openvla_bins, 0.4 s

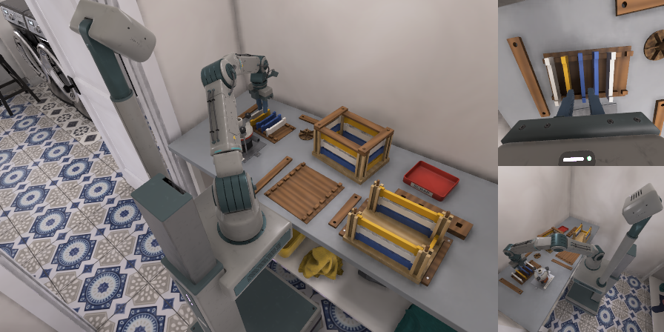R 64 -265 1532, 13 72 69, 66 45 -60, 26. Base. Camera 975, -13 -71 -69

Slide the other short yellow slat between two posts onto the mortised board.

119 127 151 128 128 128 60 128 128 128
